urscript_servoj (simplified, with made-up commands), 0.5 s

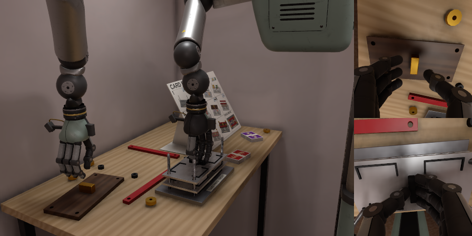R joints 87 7 -129 113 -56 -17 -77, 331 -51 879, -1 -4 -100, -1 -100 4, 6, tips 0 -13 144, 23 11 146, 0 11 147, -23 11 147. L joints 88 19 -128 73 -52 8 -113, 586 173 887, 0 0 -100, 16 -99 0, 35, tips 0 27 145, 23 -26 147, 0 -26 147, -23 -25 146. Torso joints 879. Base. Camera -42 741 1250, 47 -84 -27, -88 -48 -2
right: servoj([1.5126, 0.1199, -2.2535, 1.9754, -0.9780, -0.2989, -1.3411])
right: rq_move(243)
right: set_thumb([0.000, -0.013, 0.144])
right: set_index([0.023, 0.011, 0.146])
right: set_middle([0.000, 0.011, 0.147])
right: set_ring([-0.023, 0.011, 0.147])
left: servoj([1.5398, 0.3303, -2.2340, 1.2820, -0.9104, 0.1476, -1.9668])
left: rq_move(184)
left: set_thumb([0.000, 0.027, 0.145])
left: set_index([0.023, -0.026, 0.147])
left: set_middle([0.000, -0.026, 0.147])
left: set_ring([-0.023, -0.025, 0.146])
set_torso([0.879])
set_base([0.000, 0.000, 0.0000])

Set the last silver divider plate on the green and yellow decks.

right: servoj([1.5022, 0.1158, -2.2618, 1.9634, -0.9671, -0.3072, -1.3497])
right: rq_move(240)
right: set_thumb([0.000, -0.014, 0.144])
right: set_index([0.023, 0.012, 0.146])
right: set_middle([0.000, 0.012, 0.147])
right: set_ring([-0.023, 0.012, 0.147])
left: servoj([1.5390, 0.3294, -2.2342, 1.2793, -0.9103, 0.1488, -1.9677])
left: set_thumb([0.000, 0.028, 0.145])
left: set_index([0.023, -0.026, 0.146])
left: set_middle([0.000, -0.025, 0.146])
left: set_ring([-0.023, -0.026, 0.146])
set_base([0.000, 0.000, 0.0001])
